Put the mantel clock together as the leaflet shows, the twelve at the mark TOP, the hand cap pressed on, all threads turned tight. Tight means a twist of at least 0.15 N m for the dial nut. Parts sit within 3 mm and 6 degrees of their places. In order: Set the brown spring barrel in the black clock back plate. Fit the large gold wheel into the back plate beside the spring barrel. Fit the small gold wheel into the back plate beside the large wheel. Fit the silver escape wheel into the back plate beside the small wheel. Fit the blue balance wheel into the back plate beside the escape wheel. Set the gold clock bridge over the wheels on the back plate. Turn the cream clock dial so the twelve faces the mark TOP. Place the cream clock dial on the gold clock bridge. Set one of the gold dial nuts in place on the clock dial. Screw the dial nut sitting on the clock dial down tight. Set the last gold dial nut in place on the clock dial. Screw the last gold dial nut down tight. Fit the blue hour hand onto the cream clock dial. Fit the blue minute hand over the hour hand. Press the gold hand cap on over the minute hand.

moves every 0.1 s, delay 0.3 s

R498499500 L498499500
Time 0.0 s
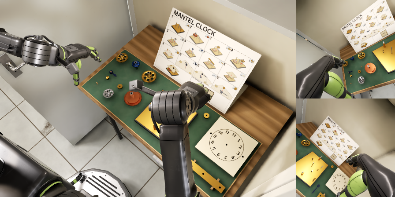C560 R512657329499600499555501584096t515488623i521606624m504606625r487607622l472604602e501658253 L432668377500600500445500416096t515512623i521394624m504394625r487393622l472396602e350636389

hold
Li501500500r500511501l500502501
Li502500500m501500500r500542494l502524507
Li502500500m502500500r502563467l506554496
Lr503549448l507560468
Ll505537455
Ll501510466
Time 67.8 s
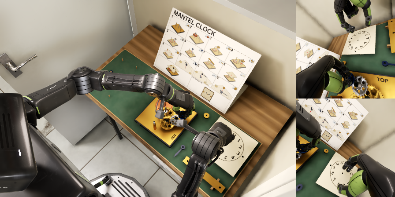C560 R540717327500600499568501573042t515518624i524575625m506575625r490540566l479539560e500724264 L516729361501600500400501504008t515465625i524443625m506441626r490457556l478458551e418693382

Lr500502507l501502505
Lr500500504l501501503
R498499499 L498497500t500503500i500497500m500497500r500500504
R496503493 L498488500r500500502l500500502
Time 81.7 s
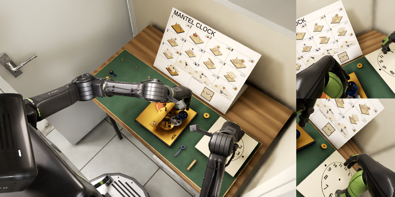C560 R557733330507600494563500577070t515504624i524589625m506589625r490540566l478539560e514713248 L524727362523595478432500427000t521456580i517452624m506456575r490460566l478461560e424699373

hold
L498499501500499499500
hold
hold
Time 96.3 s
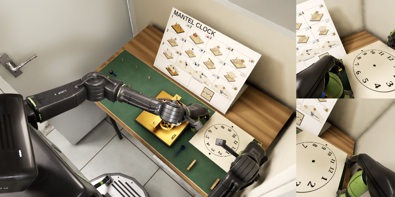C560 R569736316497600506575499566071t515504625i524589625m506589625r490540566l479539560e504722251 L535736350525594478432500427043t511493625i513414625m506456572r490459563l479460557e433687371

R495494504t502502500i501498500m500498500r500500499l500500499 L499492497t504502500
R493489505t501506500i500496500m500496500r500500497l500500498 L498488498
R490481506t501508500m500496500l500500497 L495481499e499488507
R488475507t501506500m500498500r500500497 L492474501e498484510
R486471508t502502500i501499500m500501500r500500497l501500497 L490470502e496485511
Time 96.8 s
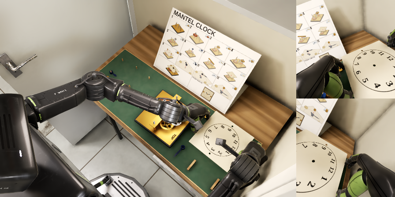C560 R569734317497600506575499566068t514505625i523588625m506587625r490540565l479539559e505722252 L534734351525594478432500427043t511493625i513413625m506456572r490459564l479460558e433686372

R485469509t502499500m500502500r500500497 L489469503e495486511
R482473511t502498500i502500500r500501498l500501498 L486472505
R478478514t502498500m500502500r500501500l500501500 L481477508
R471487518t502498500r500501501l500500501 L474486511
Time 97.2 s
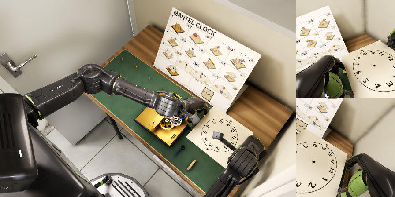C560 R565724319497600506575499566063t513509625i522588625m506587625r490540561l479539555e507720255 L530723353525594478432501427043t511493625i514413625m506456572r490459565l479460558e430680378

R465494521500498500500i502500500r500500502l500500502 L468493515500500499500
R462497523t503498500r500500502 L465497516
R462498523501498500500l500500502 L465498516499499500500e470498520
R462499523t503498500i502501500r500500502 L465499517
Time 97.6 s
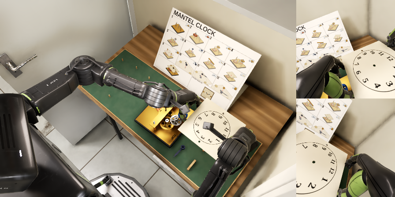C560 R555718326497600505575499566066t512508624i522588625m506588625r490541562l479540556e506720260 L520717359526594478432501426043t512493625i514413625m506456572r490459565l479460558e421678386

R462499523500498501500 L465498517
R462499523500497501500 L465499516499500500500
R462499523t503498500 L465499517
R461499523e490502515 L465499517500500500500
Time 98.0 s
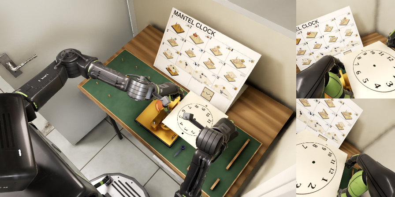C560 R540718335496600505574499567066t512507624i522588625m506588625r490541564l478540558e502722266 L505718367526594478433501425043t512493625i514413625m506456572r490459565l479460558e407679395

R462498523501498500500e498498510 L466498516500500500500
R466498520e504495507 L469498514
R471499517500498500500l500499501e505494506 L475498510499500499500
R479499512e502496506 L483498506
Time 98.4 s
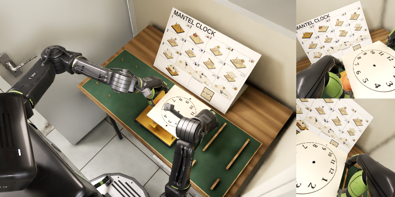C560 R525719344496600506573499568066t512507624i522588625m506588625r490541564l478540558e498723271 L490718376526594479435501424043t512493625i514413625m506456572r490459565l479460558e391679400

R486498508 L490498502
R492498504 L496499499
L500498497500500500500
R497498501501499500500
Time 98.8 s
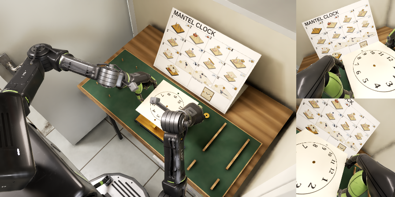C560 R517719349496600505572499569066t512507624i522588625m506588625r490541564l478539559e499721273 L481718381527594479435501424043t512493625i514413625m506456572r490459565l479460558e381678401

hold
L502498496
R497500500 L502500496
R497503500 L503502497
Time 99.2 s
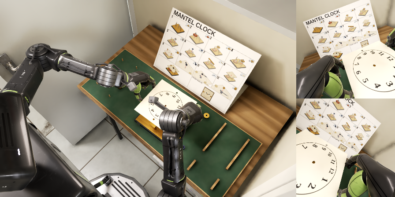C560 R517719350496600505572499569066t512507624i522588625m506588625r490541564l478539559e499722274 L481718381526594479436501423043t512493625i514413625m506456572r490459565l479460558e380678401

R497504500 L503503497500502499500
R497505501 L502504496
R497504501 L502504496
R497503501 L502503496
L502501496
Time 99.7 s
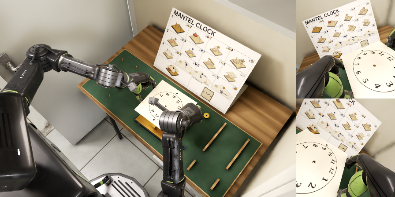C560 R517721350496600505572499569067t512507624i522589625m506588625r490541564l478539559e498723272 L481720381526594479435501424043t512493624i514413625m506456572r490459565l479460558e380679401

hold
hold
R497501500 L502500495
R497503500 L502503495
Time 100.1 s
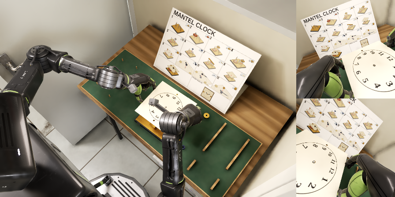C560 R517723350496600505572499569067t512507624i522589625m506588625r490541564l478539559e498723272 L481722381527594479435501424043t512493624i514413625m506456572r490459565l479460558e380680401

R497505501 L502505495
R498506501 L502506496
R497508501 L502507496e502501500
R497509500 L502508495
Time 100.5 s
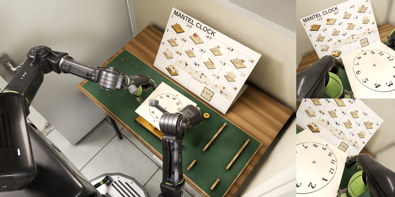C560 R517724350496600505572499569067t512507624i522589625m506588625r490541564l478539559e497724271 L481724381527594479435501424043t511493624i514413625m506456572r490459565l479460558e380681400

R497507500 L502506496
R497505501 L502504496
L502502496
R497500501
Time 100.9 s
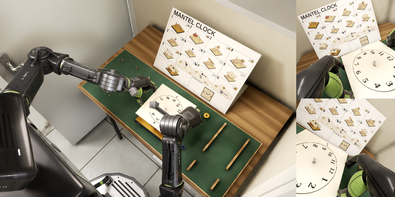C560 R517728350496600505572499569067t512507624i522589625m506588625r490541564l478539559e496725269 L481728381527594479435501424043t512493624i514413625m506456572r490459565l479460558e380682400

hold
L502498496
R498499500 L501498497
R501499497 L498498500
R506497493 L494497503
R510489490 L491491506m500500501
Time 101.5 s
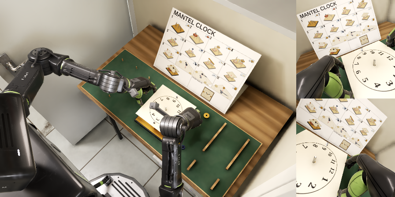C560 R517729350496600505572499569067t512507624i522589625m506588625r490541564l478539559e496726268 L481729381527594479435501424044t512494624i514413625m506456572r490459565l479460558e380682400

R513482489500498500500t500503500i500494500m500495500 L488485510500500501500
R514483496500492499500t500508500i500492500m500493500r500500499l501501499 L484481514501500502500t500502500i500499500m500500502r500500502l500500501
R516490506499485499500t500511500i500490500m500490500r500500502l501500501 L479481519502500503500t500501500i500501500
R519498515499477498500t500502500i500499500m500499500 L473485525504501505500t500499500i500501500
